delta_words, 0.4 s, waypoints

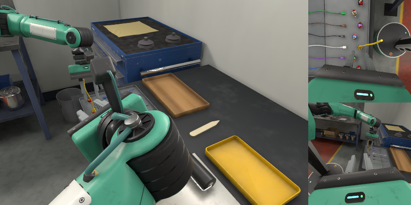R -115 237 310, -56 31 77, 73 -25 63, 26. L -224 418 635, 13 93 -35, -94 0 -34, 31. Camera 483, 1 57 82, 100 -2 0

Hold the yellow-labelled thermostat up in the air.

R right 0 L down 6 near 1 tipaway 0
